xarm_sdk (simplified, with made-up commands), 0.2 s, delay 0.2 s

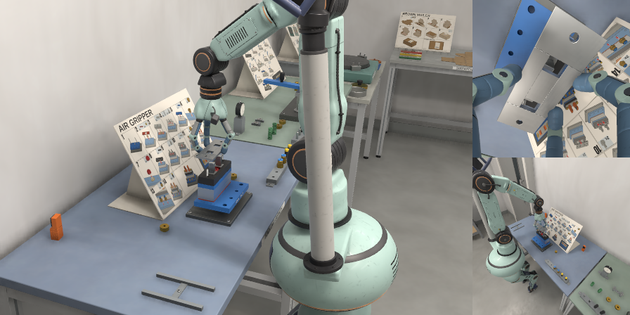R 290 -62 201, 0 1 -100, 100 0 0, 52, tips 0 -41 147, 24 19 145, -24 19 145. Base. Camera -218 1173 768, 30 -86 -41, -94 -34 3
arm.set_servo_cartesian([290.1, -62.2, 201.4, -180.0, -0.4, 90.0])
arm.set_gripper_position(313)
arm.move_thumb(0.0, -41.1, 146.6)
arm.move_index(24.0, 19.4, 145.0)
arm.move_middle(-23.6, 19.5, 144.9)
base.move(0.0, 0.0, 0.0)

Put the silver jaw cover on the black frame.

arm.set_servo_cartesian([291.4, -85.1, 174.5, -180.1, 0.1, 90.0])
arm.set_gripper_position(225)
arm.move_thumb(0.0, -23.8, 142.5)
arm.move_index(17.2, 9.4, 141.7)
arm.move_middle(-16.8, 9.3, 141.8)
base.move(0.0, -0.2, 0.0)
